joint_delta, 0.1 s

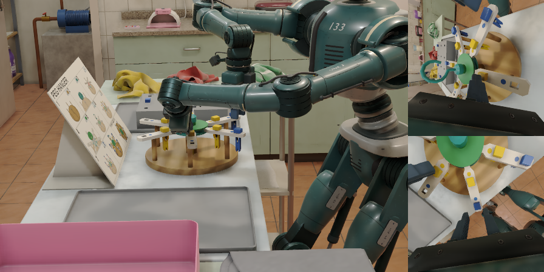R joints 98 23 -93 113 -84 88 -41, 365 -34 159, 2 -1 -100, -76 -65 -1, 32. L joints 78 10 -82 55 -54 79 8, 497 -69 130, -40 -65 -65, 33 56 -76, 0. Torso joints 385. Base. Camera 1038 1613 697, -31 -89 -32, -94 34 -3

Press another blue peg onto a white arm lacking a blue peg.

R558499537481573538486500 L501500500501500501501501 B500500500
